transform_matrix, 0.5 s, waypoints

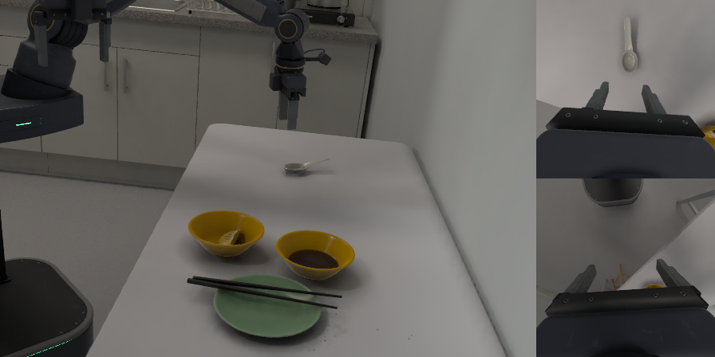R 440 72 1049, 0 0 -100, 0 100 0, 110. L 531 563 886, 1 7 -100, 90 -43 -2, 60. Camera 1522 -414 1308, -67 63 -38, 65 75 9
right matrix: -1.000 -0.001 -0.001 0.440 -0.001 1.000 -0.002 0.072 0.001 -0.002 -1.000 1.049; gripper: 0.110
left matrix: 0.426 0.905 0.008 0.531 0.903 -0.425 0.067 0.563 0.064 -0.022 -0.998 0.886; gripper: 0.060

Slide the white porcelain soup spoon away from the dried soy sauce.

right matrix: -1.000 -0.001 -0.001 0.440 -0.001 1.000 -0.001 0.072 0.001 -0.001 -1.000 1.049
left matrix: 0.267 0.964 0.016 0.559 0.960 -0.267 0.084 0.582 0.086 -0.007 -0.996 0.839
